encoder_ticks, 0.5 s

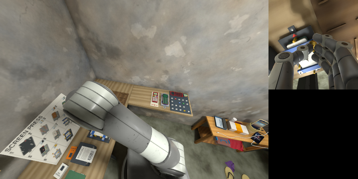R joints -73 38 -17 104 1 48 79, 343 463 82, 2 -2 -100, 74 -68 3, 1, tips 0 -12 175, 30 7 177, 0 13 179, -30 6 177. Torso joints 763. Base. Camera 19 153 831, 67 -3 -74, -5 -100 0
1218,2478,1853,3228,2060,2591,2946,1,0,-12,175,30,7,177,0,13,179,-30,6,177,763,0,0,2048

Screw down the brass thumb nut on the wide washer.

1151,2500,1760,3220,2140,2624,3244,10,0,-18,176,30,16,178,0,16,178,-30,16,178,763,0,0,2048
